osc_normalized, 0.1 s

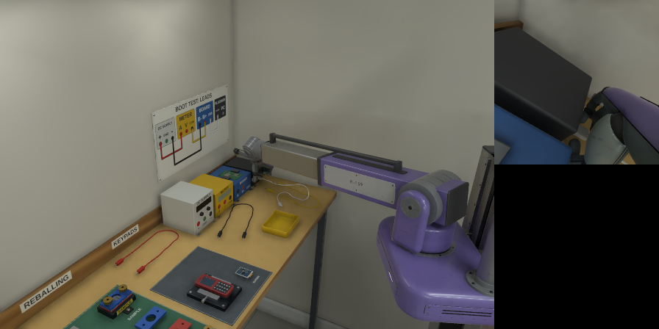R 536 -672 29, 10 -1 -99, -47 -88 -4, 9, tips 16 28 104, 17 69 104, 7 34 78, -8 30 71, -18 31 63. Base. Camera 442 953 845, 8 -91 -41, -100 -9 0

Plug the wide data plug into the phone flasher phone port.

[-0.017, 0.005, -0.006, -0.034, -0.055, 0.007, 0.82, 0.006, 0.008, 0.000, 0.000, 0.000, 0.000, 0.000, 0.003, 0.017, -0.003, 0.005, 0.016, -0.001, -0.002, 0.017, 0.000, 0.000, 0.000]
